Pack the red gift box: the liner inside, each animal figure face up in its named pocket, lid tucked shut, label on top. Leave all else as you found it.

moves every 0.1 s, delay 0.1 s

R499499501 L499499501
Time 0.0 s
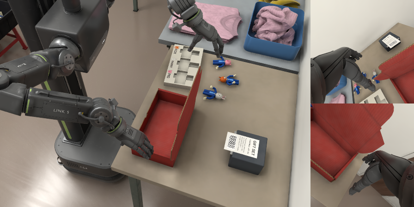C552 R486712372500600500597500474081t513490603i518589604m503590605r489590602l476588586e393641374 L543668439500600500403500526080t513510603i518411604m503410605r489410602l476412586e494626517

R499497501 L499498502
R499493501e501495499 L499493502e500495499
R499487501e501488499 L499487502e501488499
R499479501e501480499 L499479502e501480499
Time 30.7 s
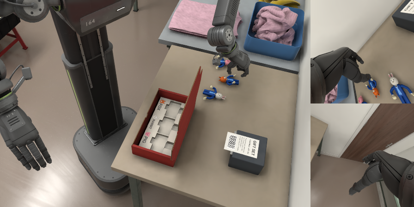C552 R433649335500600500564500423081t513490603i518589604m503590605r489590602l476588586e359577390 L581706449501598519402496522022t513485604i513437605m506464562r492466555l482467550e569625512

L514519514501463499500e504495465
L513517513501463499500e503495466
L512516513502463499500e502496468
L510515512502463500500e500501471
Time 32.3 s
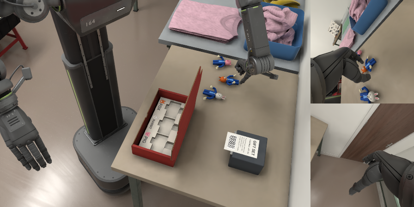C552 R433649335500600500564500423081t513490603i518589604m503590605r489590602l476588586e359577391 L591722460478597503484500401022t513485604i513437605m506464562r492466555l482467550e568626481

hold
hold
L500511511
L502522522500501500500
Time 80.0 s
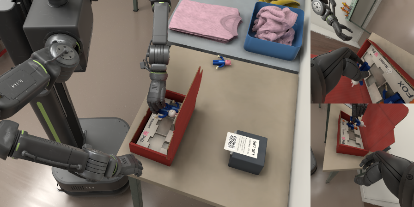C552 R478718353493600503586504552034t513516604i518562605m503562605r489563602l477564591e400634344 L504716414525596490538500593010t512477604i512445605m505463553r491464547l482465543e500647509

L502514500e501519499
Re499500500 L505528499e501540500
L507542498500501500500e500556499
L508546498e496562500
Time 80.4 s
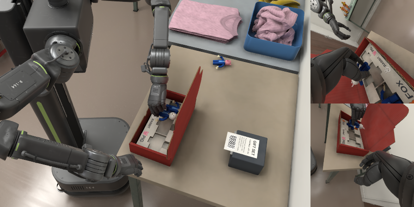C552 R478718353493600503586504552034t513516604i518562605m503562605r489563602l477564591e399635344 L505722414525596490538500592010t512477604i512445605m505463553r491464547l482465543e501652509

L506541499e494553498
L503530499e493542499
L501521500e493532500
L500516501e494524500
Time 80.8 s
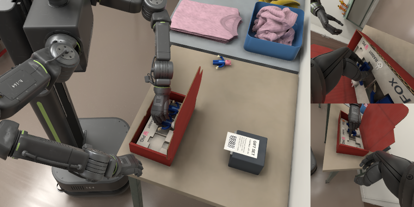C552 R478718353493600503586504552034t513516604i518562605m503562605r489563602l477564591e400634344 L507734413525596490539500592010t512477604i512445605m505463553r491464547l482465543e499670509

L499511501
L499505501
hold
hold
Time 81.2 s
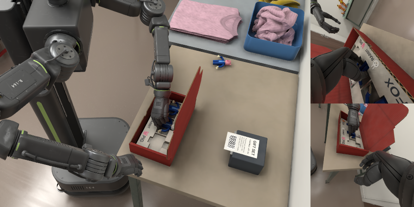C552 R478718353493600503586504552034t513516604i518562605m503562605r489563602l477564591e400634344 L507738413525596489539500592010t512477604i512445605m505463553r491464547l482465543e498676510

Lt502485496i503515495
Lt501500500i500501500e499504500
Lt500501500i500499500
Lt500501500i500498500
Lt500501500i500498500
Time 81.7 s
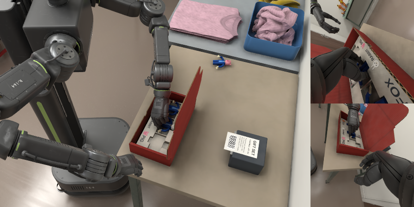C552 R478718353493600503586504552034t513516604i518562605m503562605r489563602l477564591e400634344 L507738413525596489539500592013t512479604i512444605m505463553r491464547l482465543e498677510

Lt500502500i500497500
Lt500507500i500492500m500501503r500502502l500502502
Lt501506500i500491500m500500505r500501503l500501502
Lt501505500i500491500m500500505r500502505l500502505
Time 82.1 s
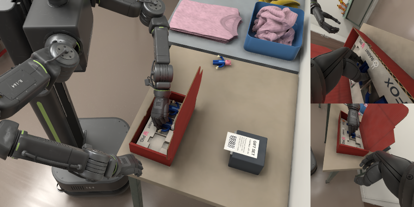C552 R478718353493600503586504552034t513516604i518562605m503562605r489563602l477564591e400634344 L508738413525596489539500592019t511483604i512439605m505463555r491465548l482466544e498677510

Lm500500505r500500504l500500503
Lt501502500m500500504r500500502e498505500
Lt501501500i501500500m500500504r500500504l501500503
Lt501496500i501503500m500500502r500501503e497509501
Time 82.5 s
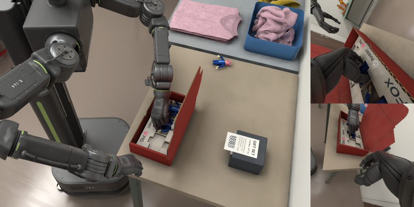C552 R478718353493600503586504552034t513516604i518562605m503562605r489563602l477564591e400634344 L507738413525596490539500592026t512486604i512432605m505463561r491465552l481466547e497678510

Lt501487498i501511499m500500499r500500501l501501501
L499498501t502478495i502521496m500500497r500500497l500500498e497510501
L499496501t502478493i502523494l501500498e497509501
L496491502t500510501i499494501m500500502r500500501l500500501e498506503
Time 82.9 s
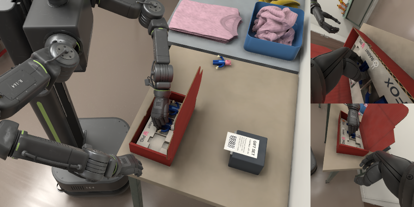C552 R478718353493600503586504552034t513516604i518562605m503562605r489563602l477564591e400634344 L507738413525596490539500592010t513476603i513442604m505463560r491466553l482467548e497680510

L490483504t500512502i499492502m500500502r500500502e501498506
L487473506t500513502i500492502e504489509
L489462507t500505501i500497500m500500501r500500501e507481510
L499459516t500499500i500501499e508477516
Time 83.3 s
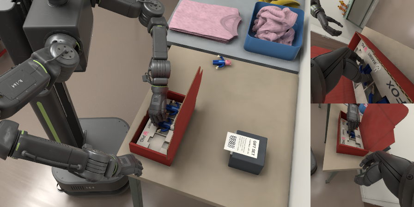C552 R478718353493600503586504552034t513516604i518562605m503562605r489563602l477564591e400634344 L505732414525596489539500592026t513487605i513435606m505463562r491466555l482467550e497680512

L512465530500498500500
L525474544500497500500i500501500
L533483553500495499500
L536489557500495499500
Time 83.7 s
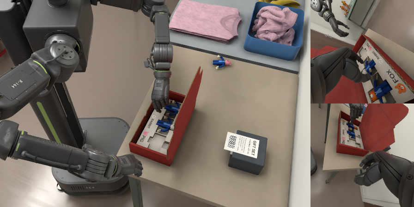C552 R478718353493600503586504552034t513516604i518562605m503562605r489563602l477564591e400634344 L509721424526596490537500593023t513486605i513436605m505463562r491466555l482467550e499674521

L537493558500495499500
L538495558500495499500
L538496559500495499500
L538497559500495499500
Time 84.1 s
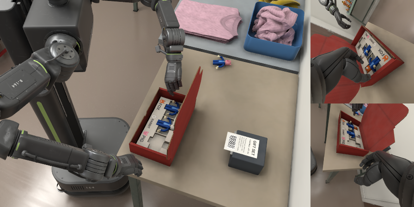C552 R478718353493600503586504552034t513516604i518562605m503562605r489563602l477564591e400634344 L522718443528596491531500595023t513485605i513436605m505463562r491466555l482467550e497672537

L538498559500495499500
L538499559500495499500
L538499559500495499500
L538500559500495499500
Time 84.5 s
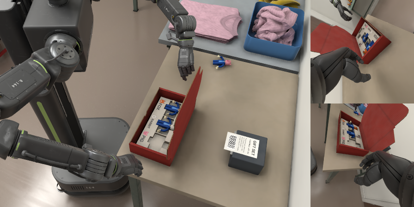C552 R478718353493600503586504552034t513516604i518562605m503562605r489563602l477564591e400634344 L535718463529595492526500597023t513485605i513436605m505463562r491466555l482467550e492672550

L538500559500495499500
L538501558500494499500
L538502558500494499500
L539502558500495499500
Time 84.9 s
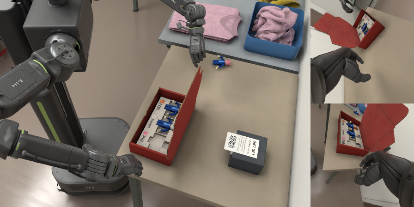C552 R478718353493600503586504552034t513516604i518562605m503562605r489563602l477564591e400635344 L548718482530595494520500598023t513485605i513436605m505463562r491466555l482467550e488672557

L539503558500495499500
L539504558500495499500
L539506557500494498500
L536507552501495498500e508495488
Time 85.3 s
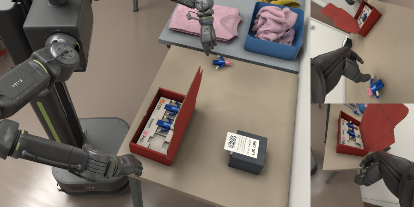C552 R478718353493600503586504552034t513516604i518562605m503562605r489563602l477564591e400635344 L562720502531595495514501599023t513485605i513436605m505463562r491466555l482467550e487673558

L531508543501496499500
L522506530501497499500
L512504516
hold
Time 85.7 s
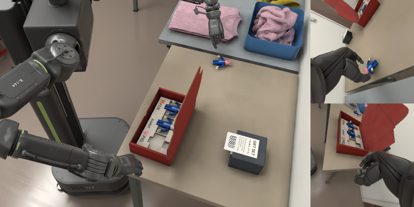C552 R478718353493600503586504552034t513516604i518562605m503562605r489563602l477564591e400634344 L571722515532595496510501600023t513485605i513436605m505463562r491466555l482467550e490672554

L501499502
hold
L499499501
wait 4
L498499500
